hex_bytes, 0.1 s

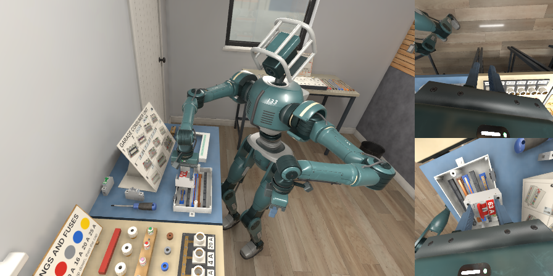R -54 710 703, 0 100 1, -99 0 12, 44. L 274 651 490, 0 100 0, -28 0 -96, 22. Base. Camera 847, 4 58 81, 100 -6 0

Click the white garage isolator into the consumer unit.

800800800800800800AFE800800800800800800CD27FE7CF84E
